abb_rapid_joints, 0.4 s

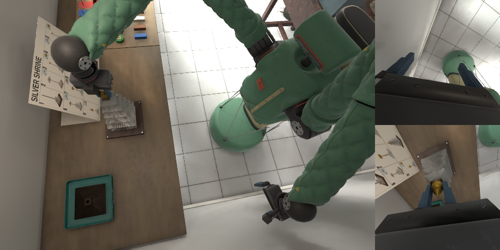R joints 133 21 -129 71 -46 87 146, 899 -145 292, 0 0 -100, -93 36 0, 26. L joints 167 -11 140 137 26 43 123, 440 455 130, 0 0 -100, 0 -100 0, 110. Torso joints 379. Base. Camera 772 230 880, -19 -25 -95, -92 38 9
T_ROB_R: MoveAbsJ [133.2,20.7,-129.0,70.7,-46.4,87.1,146.1], vmax, fine, tool0;
T_ROB_R: g_MoveTo 26.5;
T_ROB_L: MoveAbsJ [167.1,-11.5,140.5,136.8,25.7,42.9,122.9], vmax, fine, tool0;
T_ROB_L: g_MoveTo 110.0;
Set_torso [378.7];
Set_base [0.0,0.0,0.0];

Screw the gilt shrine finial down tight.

T_ROB_R: MoveAbsJ [133.2,20.8,-128.9,70.9,-46.5,87.2,151.7], vmax, fine, tool0;
T_ROB_R: g_MoveTo 0.2;
T_ROB_L: MoveAbsJ [167.1,-11.5,140.4,136.8,25.7,42.8,122.8], vmax, fine, tool0;
Set_base [-0.1,0.1,0.0];
